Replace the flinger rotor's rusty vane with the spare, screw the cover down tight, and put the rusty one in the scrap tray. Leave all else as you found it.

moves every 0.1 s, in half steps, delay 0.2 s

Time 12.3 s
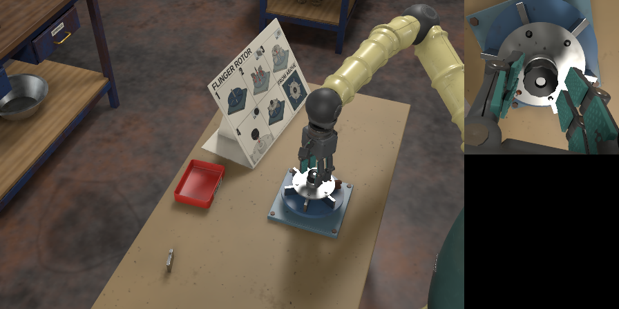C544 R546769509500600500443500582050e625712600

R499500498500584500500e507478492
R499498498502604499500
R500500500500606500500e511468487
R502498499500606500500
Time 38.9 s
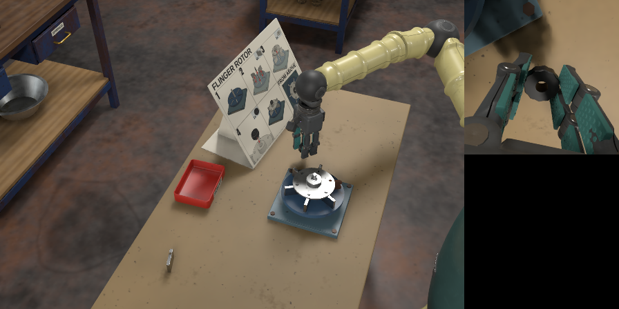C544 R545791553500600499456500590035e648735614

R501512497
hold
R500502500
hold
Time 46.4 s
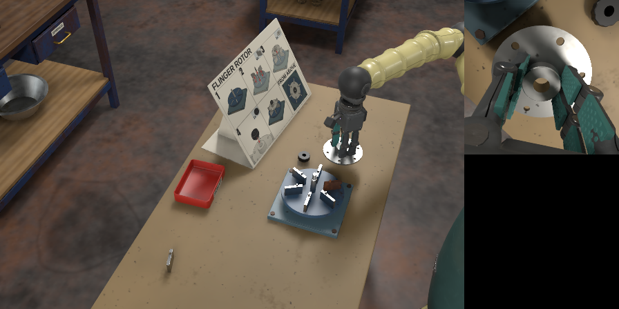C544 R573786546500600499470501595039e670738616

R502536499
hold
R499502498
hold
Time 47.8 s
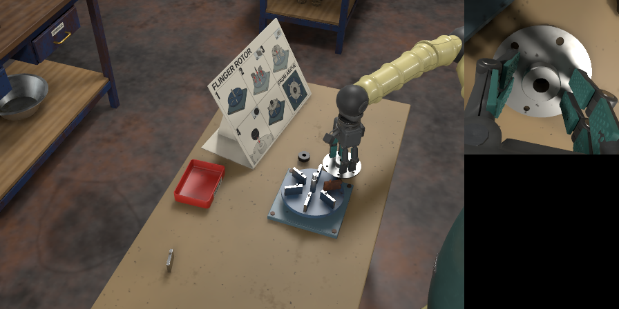C544 R573794546500600500470500596060e671741616

R491408475500506500489
R484406456500506500500
R478414437502508499493
R471432417502510499500
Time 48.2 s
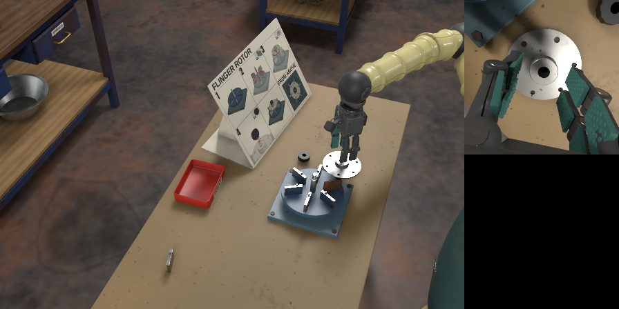C544 R572777543500600500474500596049e666732614

R466450404500510500494e410436471
R464472401499510498500
R464492405497508499497
R474514425498506501500
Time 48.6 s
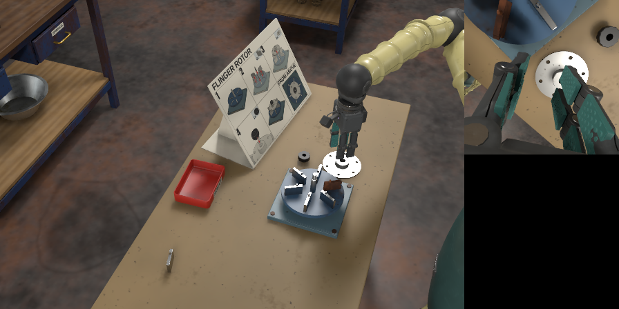C544 R565764525500600501480499598036e647717608

R484526452498506501500
R493520479
hold
R502502499
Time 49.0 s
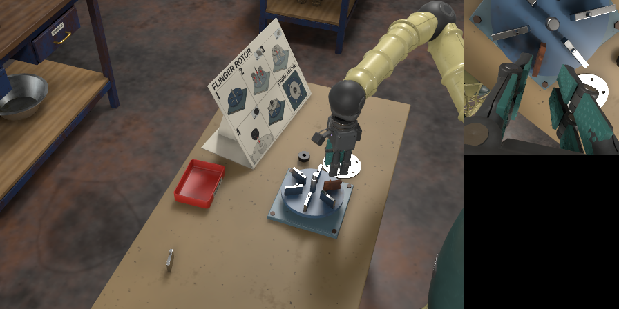C544 R560766511500600500485500599032e636712604

hold
hold
hold
R500520500
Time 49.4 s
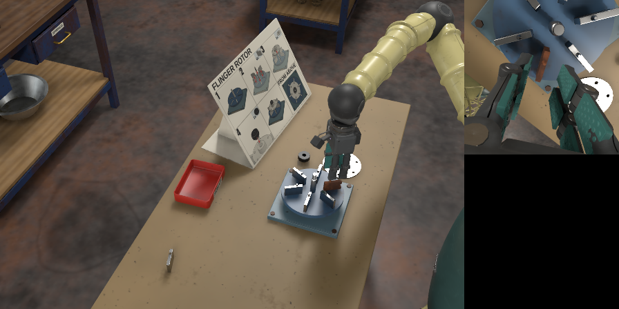C544 R560767511500600500485500599032e636712604

R500542500e491522505
R500554500e490526506
R500552500e491522505
R502544499e493518504
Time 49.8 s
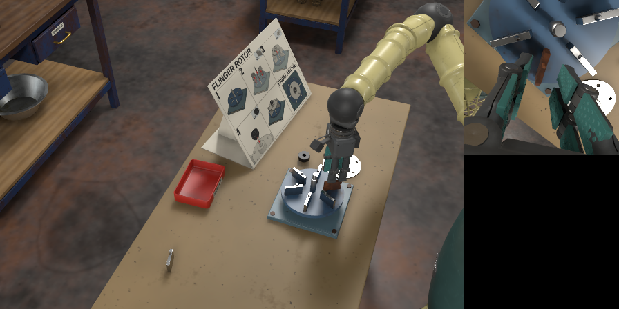C544 R560773511500600500485500599032e635716605

R499532498e493516504
R499516498e497506502
R500504500
hold
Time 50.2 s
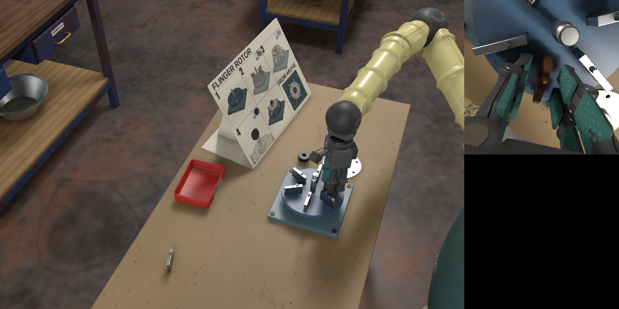C544 R560782511500600500485500599032e634719606

hold
R500500500500500500468
hold
hold
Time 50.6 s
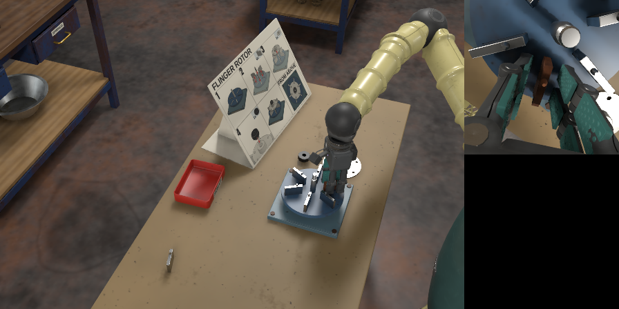C544 R560782511500600500485500599032e634719606

hold
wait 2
R499498498
R499488498
R499474498
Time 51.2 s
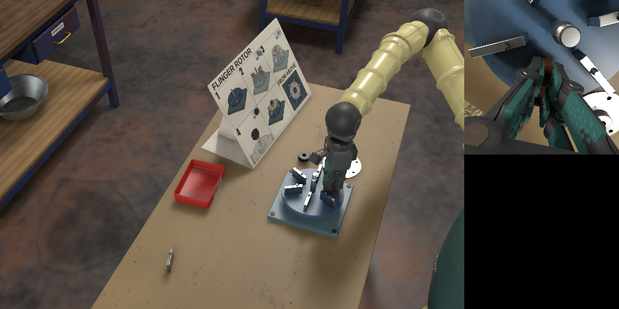C544 R560782511500600500485500599008e634719606

R500458500
R500450500
R499450498e503484494
R501458497502500499500e501486495
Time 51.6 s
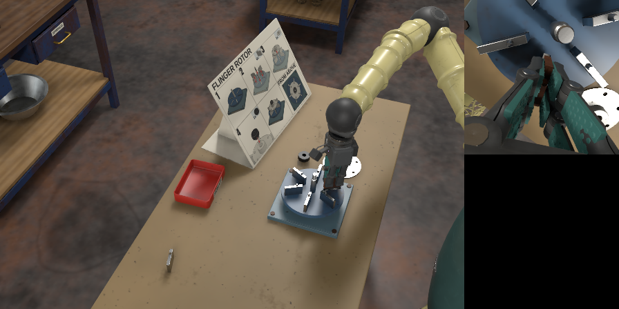C544 R560775511500600500485500599008e636715605

R500476500
hold
hold
hold
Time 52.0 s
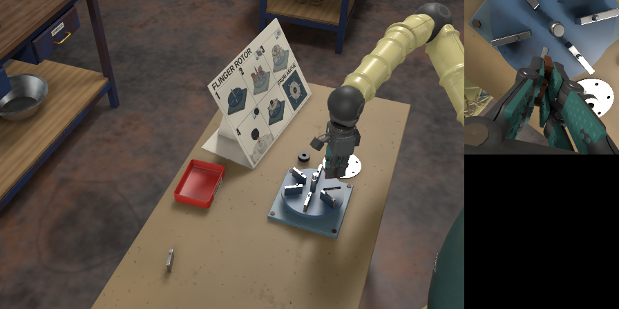C544 R560768511500600500485500599008e636713604

R495470499500504500500
R484440500500510500500
R446436503500518500500e475472480
R408452509500524500500e449474471
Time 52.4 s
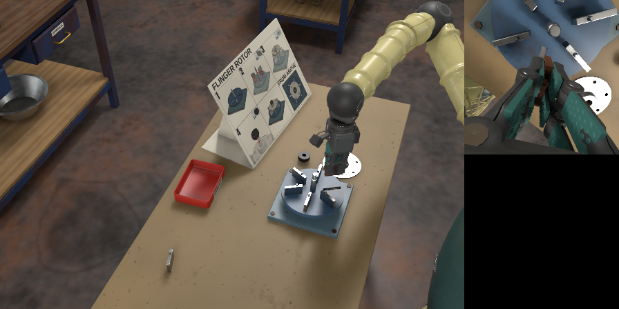C544 R559762511500600500489500599008e636710603

R383476513500526500500e435478466
R379490514501528502500e430484466
R379502514501530502500e429490464
R377510515501530502500e428494463
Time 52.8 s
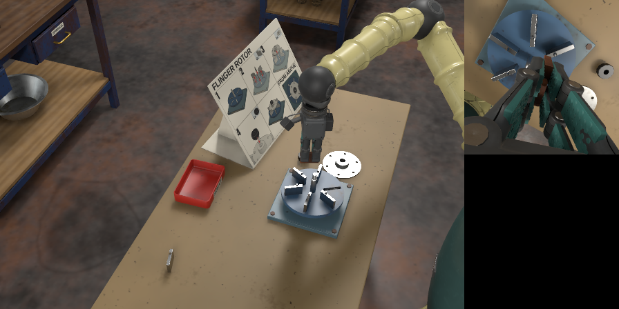C544 R536755514501600500508500600008e623706596

R376516517502530503500e427498461
R378518516502530503500e429502460
R381524517502530503500e428506458
R382528519501530502500e427510456
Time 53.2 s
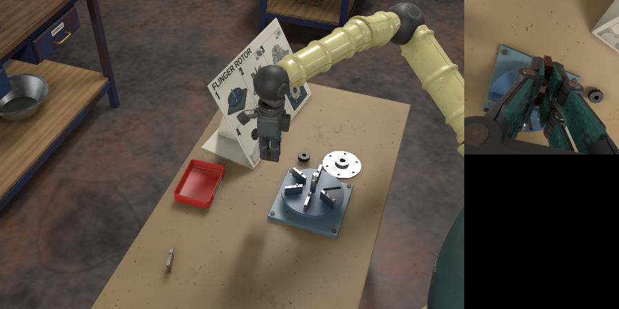C544 R509758518501600500531500595008e607705587

R380532520501528502500e425514453
R382536519502528503500e426520450
R386542519502528503500e428526451
R396548520502526503500e432530453
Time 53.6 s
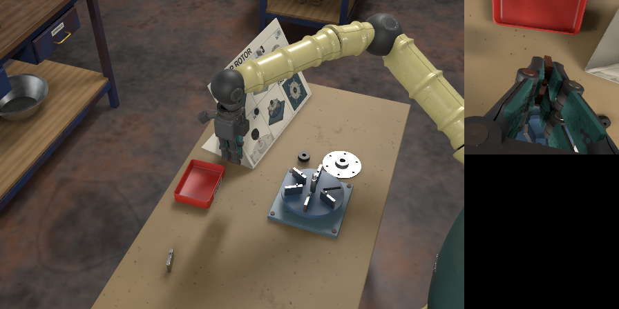C544 R484764522501600499551500586008e590708577

R421548515502518503500e448528465
R449542508501512502500
R477524504
R494508501
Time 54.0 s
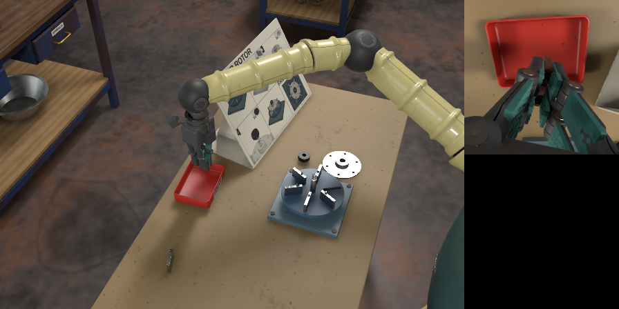C544 R466774525501600500563499578008e578715569

hold
hold
R500522500
R500544500
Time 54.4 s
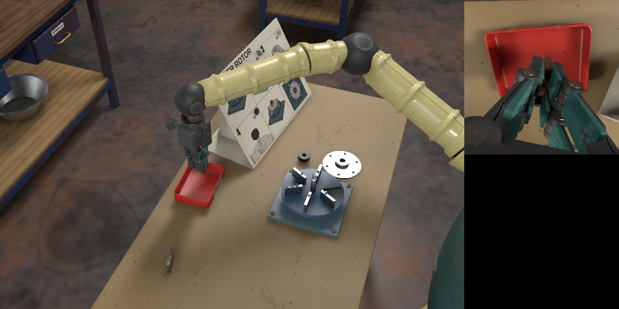C544 R465775526500600500563500578008e577715568

R500558500e496526509
R502558499e497530511
R501548497
R499536498
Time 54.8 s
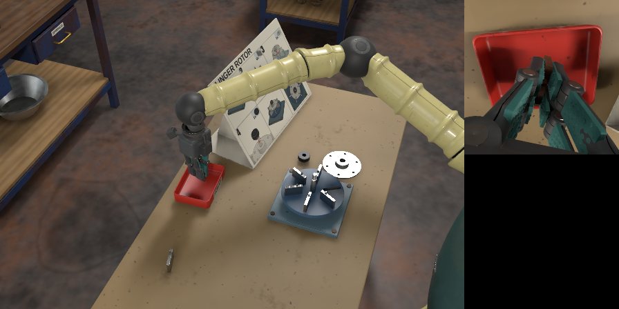C544 R465787526501600500563500578008e576720570

R499526498
R502520499
R502512499
R502512499500500500500
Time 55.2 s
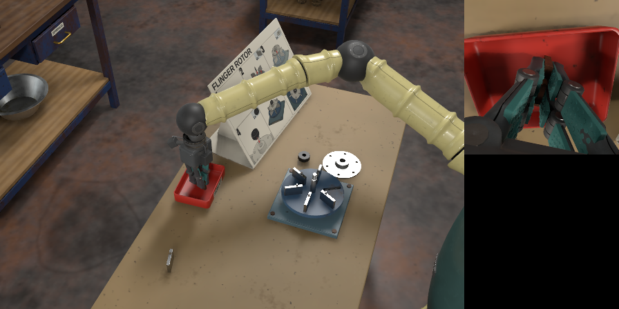C544 R465792526500600500563500578008e576722570

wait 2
R500506500
R500502500502500499522
R500500500
R500500500500500500500
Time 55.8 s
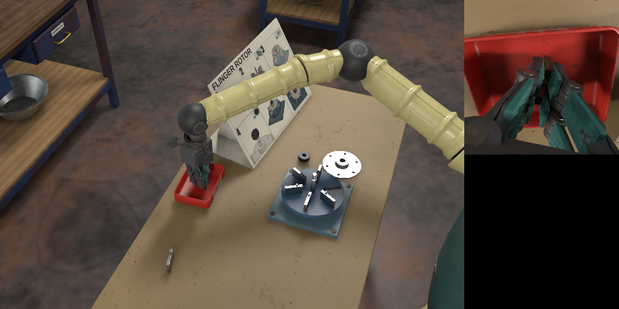C544 R465792526500600500563500577008e576722570

hold
R502494499
R500474500
R499446498e504482495
